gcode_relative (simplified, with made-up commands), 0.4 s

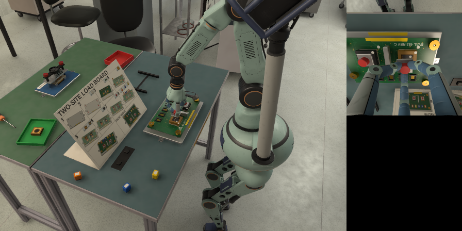R 297 22 94, 0 -1 -100, 65 76 -1, 16, tips 0 -14 146, 15 8 146, -14 9 145. Base. Camera 106 986 987, 15 -71 -68, -98 -21 1

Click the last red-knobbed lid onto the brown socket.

G91 G1 X-2.3 Y8.6 Z-5.9 A0.1 B0.0 C0.4 S1.4
